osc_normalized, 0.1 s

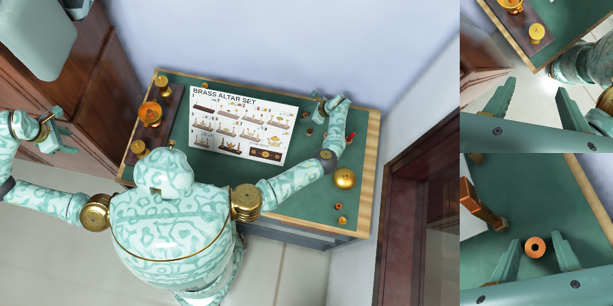R 567 -542 26, 25 47 -85, 88 -47 0, 44. L 342 311 410, 13 -29 -95, -92 -39 -1, 58. Base. Camera -115 -197 1444, 35 0 -94, -6 -100 -2

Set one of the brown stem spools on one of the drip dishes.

[0.002, 0.000, 0.000, 0.000, 0.000, 0.000, 0.21, 0.000, 0.000, 0.000, 0.000, 0.000, 0.000, -0.05, 0.000, 0.000, 0.000]
